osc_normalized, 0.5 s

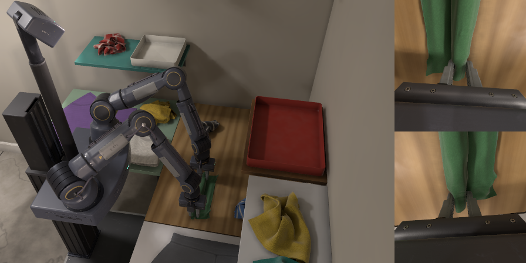R 491 -43 765, 4 0 -100, 100 -6 4, 23. L 501 168 765, 4 0 -100, -100 6 -4, 23. Base. Camera 681 -927 2154, -13 70 -70, 99 16 -2

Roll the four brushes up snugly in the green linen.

[0.000, -0.001, 0.001, 0.000, 0.000, 0.000, 0.67, -0.004, 0.001, 0.001, -0.003, 0.003, 0.000, 0.68, 0.000, 0.000, 0.000]
